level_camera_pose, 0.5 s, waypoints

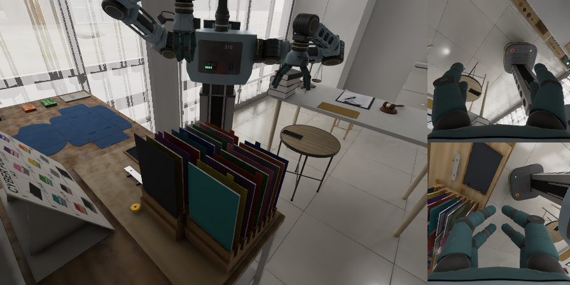R -91 178 814, 0 100 0, 23 0 97, 8, tips 19 -12 131, 19 12 132, -19 12 132, -19 -12 132. L 331 283 889, 0 100 0, -100 0 4, 112, tips 19 66 131, 19 -66 131, -19 -66 131, -19 66 131. Base. Camera 576, 3 55 84, 100 -5 0
R477545454500600500523500597008t500500500i500500500m500500500r500500500 L583571472500600500400500504112t500500500i500500500m500500500r500500500 B500500500

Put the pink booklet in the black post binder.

R477545454501600500523500597008 B607612389
